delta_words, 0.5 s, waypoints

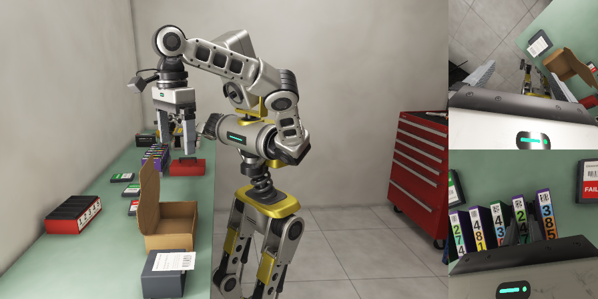R -413 534 1750, -50 87 -1, -2 0 100, 21. L -111 183 637, 0 100 0, -58 0 81, 110. Base. Camera 635, -1 30 95, 100 3 0

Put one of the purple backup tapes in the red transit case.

R up 67 away 1 close 9 B500500500
